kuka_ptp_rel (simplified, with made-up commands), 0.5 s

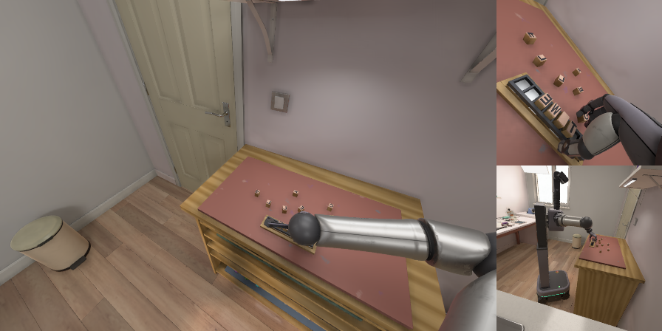R joints 109 59 60 134 -129 -86 112, 432 -166 912, 1 0 -100, 85 -52 1, 31, tips 12 9 105, 13 69 106, 5 36 62, -9 34 55. Torso joints 759. Base. Head 0 40. Camera 136 -2 1442, 76 0 -64, 0 -100 0

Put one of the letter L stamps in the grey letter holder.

PTP_REL {A1 2.96, A2 0.63, A3 1.50, A4 0.55, A5 3.69, A6 -1.30, A7 -1.87}
GRIP(38.2)
